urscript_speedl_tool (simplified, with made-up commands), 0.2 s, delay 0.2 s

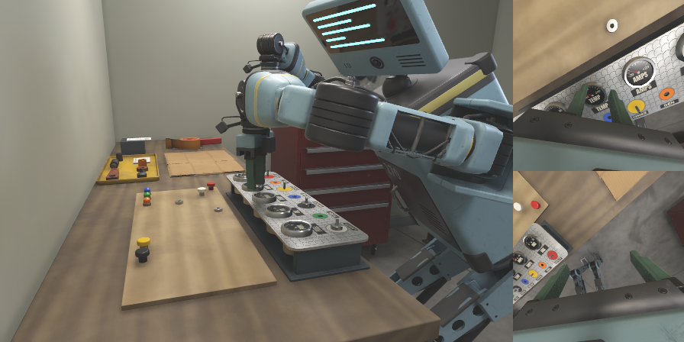R 46 75 1239, 0 100 0, 18 0 98, 110. L -1 230 833, 1 100 0, 44 0 90, 38. Base. Camera 1152, 0 24 97, 100 0 0

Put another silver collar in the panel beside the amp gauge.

right: speedl(in_tool([0.000, 0.000, 0.000, 0.00, 0.00, 0.00]), a=5)
right: rq_move(0)
left: speedl(in_tool([0.187, -0.001, 0.124, 0.00, 0.02, 0.05]), a=5)
left: rq_move(166)
set_base([0.000, 0.000, 0.00])
